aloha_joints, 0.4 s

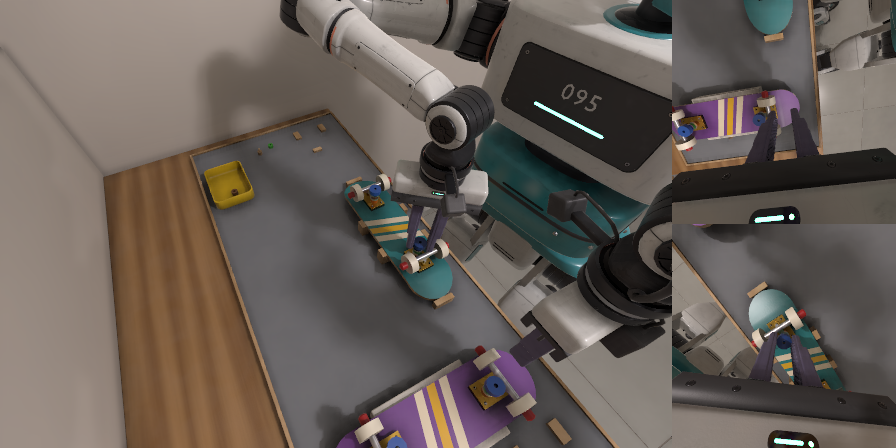R joints 105 25 -100 125 -81 79 -123, 309 -57 90, 0 0 -100, 66 -75 0, 24. L joints 96 49 -82 127 101 -97 -20, 343 172 143, 0 -1 -100, -99 15 0, 23. Torso joints 305. Base. Camera 621 144 588, -33 -51 -79, -82 57 -2
[1.683, 0.851, -1.427, 2.212, 1.768, -1.701, -0.345, 0.18, 1.836, 0.431, -1.751, 2.180, -1.412, 1.378, -2.148, 0.18, 0.305, 0.000, 0.000, 0.000]

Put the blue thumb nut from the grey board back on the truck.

[1.683, 0.851, -1.427, 2.212, 1.768, -1.701, -0.346, 0.18, 1.893, 0.416, -1.807, 2.179, -1.385, 1.325, -1.339, 0.00, 0.305, 0.000, 0.000, 0.000]
